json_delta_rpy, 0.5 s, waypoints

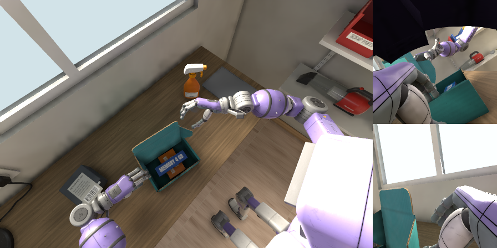R 562 -2 971, 5 82 -57, 86 26 44, 45, tips 15 17 124, 21 76 125, 4 77 126, -12 77 122. L 514 276 857, -1 -66 -75, -3 75 -66, 44, tips 15 -17 124, 21 -76 126, 4 -77 125, -13 -77 121. Base. Camera 359 191 1577, 30 -27 -92, -64 -77 1

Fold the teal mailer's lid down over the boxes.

{"right": {"position": {"x": -27.8, "y": 46.8, "z": -2.8}, "rotation": {"roll": 0.0, "pitch": 0.1, "yaw": 0.1}, "thumb": {"thumb_x": 0.0, "thumb_y": 0.4, "thumb_z": -0.8}, "index": {"index_x": 0.0, "index_y": -0.6, "index_z": 0.0}, "middle": {"middle_x": 0.0, "middle_y": 0.6, "middle_z": 0.2}, "ring": {"ring_x": 0.0, "ring_y": -0.2, "ring_z": 0.0}}, "left": {"position": {"x": -0.4, "y": -0.1, "z": -9.4}, "rotation": {"roll": 1.5, "pitch": 0.8, "yaw": 0.1}, "grip": 0.31, "thumb": {"thumb_x": 0.1, "thumb_y": 0.0, "thumb_z": 0.0}, "index": {"index_x": -0.9, "index_y": 1.3, "index_z": -0.4}, "middle": {"middle_x": -0.1, "middle_y": 15.1, "middle_z": -4.0}, "ring": {"ring_x": 0.6, "ring_y": -0.8, "ring_z": -0.5}}}
